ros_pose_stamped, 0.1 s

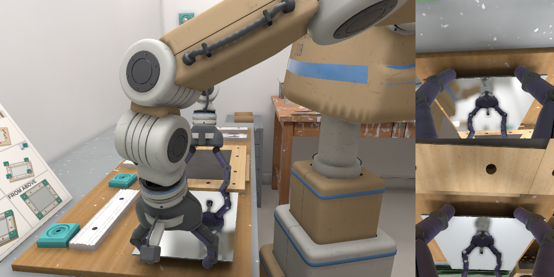R 384 54 46, 9 28 -96, -96 29 0, 76, tips 0 -47 146, 0 46 147. L 459 297 48, -8 -28 -96, 96 -29 0, 76, tips 0 47 146, 0 -46 147. Base. Camera 465 691 374, -14 -94 -30, -99 16 -3
right_pose: {position: {x: 0.3837, y: 0.0539, z: 0.0464}, orientation: {x: -0.587, y: 0.795, z: 0.088, w: 0.120}}
right_gripper: {position: 0.0760}
right_thumb: {thumb_x: 0.0000, thumb_y: -0.0468, thumb_z: 0.1465}
right_index: {index_x: 0.0000, index_y: 0.0458, index_z: 0.1466}
left_pose: {position: {x: 0.4587, y: 0.2966, z: 0.0478}, orientation: {x: 0.795, y: 0.587, z: -0.119, w: 0.090}}
left_gripper: {position: 0.0758}
left_thumb: {thumb_x: 0.0000, thumb_y: 0.0469, thumb_z: 0.1462}
left_index: {index_x: 0.0000, index_y: -0.0455, index_z: 0.1469}
base: {forward: 0.0000, left: 0.0000, turn_left: 0.000}

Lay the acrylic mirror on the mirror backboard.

right_pose: {position: {x: 0.3842, y: 0.0531, z: 0.0469}, orientation: {x: -0.587, y: 0.795, z: 0.088, w: 0.120}}
right_gripper: {position: 0.0758}
right_thumb: {thumb_x: 0.0000, thumb_y: -0.0472, thumb_z: 0.1465}
right_index: {index_x: 0.0000, index_y: 0.0459, index_z: 0.1470}
left_pose: {position: {x: 0.4587, y: 0.2964, z: 0.0480}, orientation: {x: 0.795, y: 0.588, z: -0.119, w: 0.090}}
left_gripper: {position: 0.0760}
left_thumb: {thumb_x: 0.0000, thumb_y: 0.0463, thumb_z: 0.1455}
left_index: {index_x: 0.0000, index_y: -0.0458, index_z: 0.1469}
